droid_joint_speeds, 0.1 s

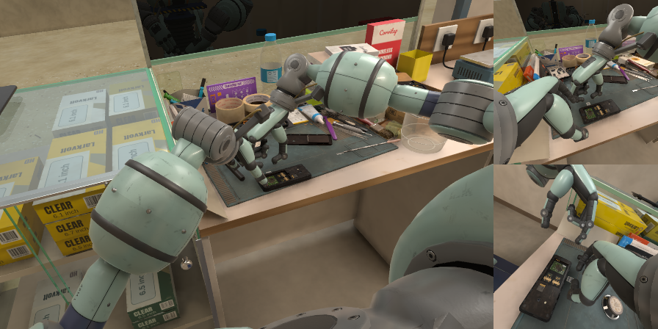R joints 71 5 -60 50 91 -82 -49, 596 41 15, -20 -2 -98, 0 100 -2, 10, tips 17 29 106, 18 65 108, 6 43 75, -10 40 66. L joints 40 37 -37 122 43 -79 65, 530 94 71, 1 -49 -87, -100 -1 -1, 41, tips 15 -8 124, 15 -85 126, 6 -43 74, -10 -41 66. Torso joints 263. Camera 39 259 447, 78 -24 -58, -33 -94 -7

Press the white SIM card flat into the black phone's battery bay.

[-0.05, -0.03, -0.01, -0.06, -0.03, 0.03, -0.10, 0.90, 0.000, 0.000, 0.000, 0.000, 0.000, 0.000, 0.000, 0.000, 0.000, 0.000, 0.000, 0.000, 0.00, 0.00, 0.00, 0.00, 0.00, 0.00, 0.00, 0.57, 0.000, 0.000, 0.000, 0.000, 0.000, 0.000, 0.000, 0.000, 0.000, 0.000, 0.000, 0.000, 0.000]
